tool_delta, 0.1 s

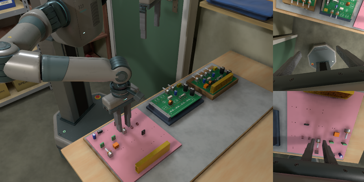R -66 693 633, 0 100 0, -77 0 -64, 29. L 52 488 1033, 0 100 0, -47 0 -88, 128. Base. Camera 753, -2 64 77, 100 2 0

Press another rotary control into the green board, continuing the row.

R501500515500500500500 L500500500 B500500500
